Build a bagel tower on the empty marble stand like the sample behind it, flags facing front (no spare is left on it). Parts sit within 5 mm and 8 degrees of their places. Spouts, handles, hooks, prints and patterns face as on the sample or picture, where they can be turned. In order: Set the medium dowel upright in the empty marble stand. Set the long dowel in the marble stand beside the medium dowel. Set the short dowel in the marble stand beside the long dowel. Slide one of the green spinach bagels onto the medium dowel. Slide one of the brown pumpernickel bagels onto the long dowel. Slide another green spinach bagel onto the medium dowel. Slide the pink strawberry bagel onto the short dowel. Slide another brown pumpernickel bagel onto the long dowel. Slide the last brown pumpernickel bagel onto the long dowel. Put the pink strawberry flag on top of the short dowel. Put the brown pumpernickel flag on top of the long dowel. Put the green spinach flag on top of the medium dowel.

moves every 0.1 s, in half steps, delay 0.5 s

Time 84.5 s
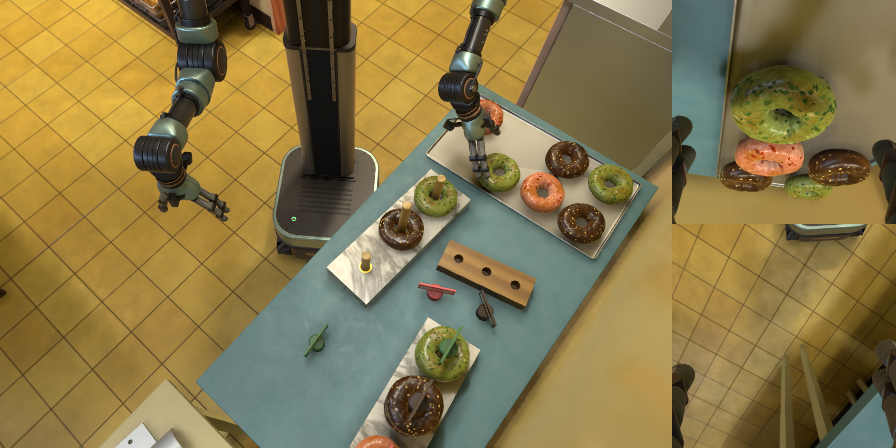C564 R411752386500600500599500490126t500425646i512574647m488574647e419710463 L599774439550584479538500592126t500573646i512428647m488427647e591685515

L499528502
L499516502
L499504502
L499498502
hold
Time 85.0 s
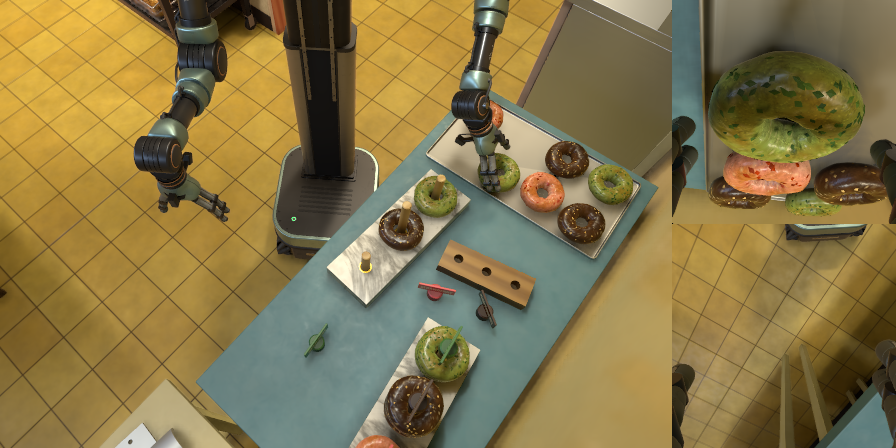C564 R411752386500600500599500490126t500425646i512574647m488574647e419710463 L607786435550584479538500592126t500573645i512429646m488428646e587691511

hold
hold
hold
hold
hold
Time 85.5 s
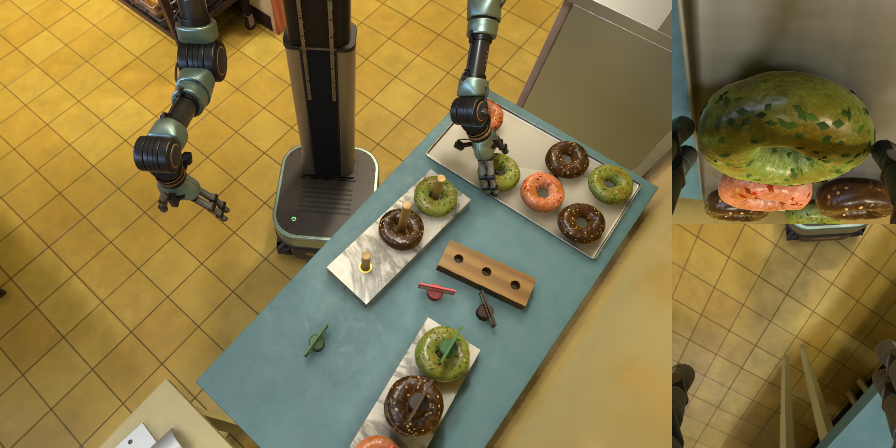C564 R411752386500600500599500490126t500425646i512574647m488574647e419710463 L607789435550584479538500592126t500573645i512428646m488428646e585693511

Lt500494500i500506500m500506500
hold
Lt500495500i500506500m500505500
Lt500497500i500505500m500505500
Lt500497500i500505500m500505500
Lt500501500i500501500m500505500
Lt500502500m500505500
Lt500497501i500503501m500501500
Lt500493502i500505501m500501501
hold
L499486502t500493501i500505501m500503501
